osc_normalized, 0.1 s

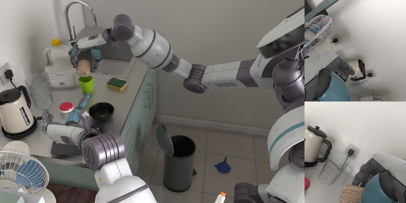R 923 -283 943, 31 6 -95, 94 14 32, 56, tips 22 17 154, 30 92 154, 5 95 154. L 798 106 1040, 34 -94 0, -87 -32 39, 119, tips 21 13 152, 30 -130 154, 6 -130 154. Camera 392 726 1599, 17 -77 -61, -98 -21 0

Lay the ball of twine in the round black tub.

[-0.069, 0.087, 0.017, 0.000, 0.000, 0.000, 0.31, 0.000, 0.000, 0.000, 0.000, 0.000, 0.000, 0.000, 0.000, 0.000, 0.000, 0.000, 0.000, 0.000, 0.000, 0.000, -1.00, 0.000, 0.000, 0.000, 0.000, 0.000, 0.000, 0.000, 0.000, 0.000]
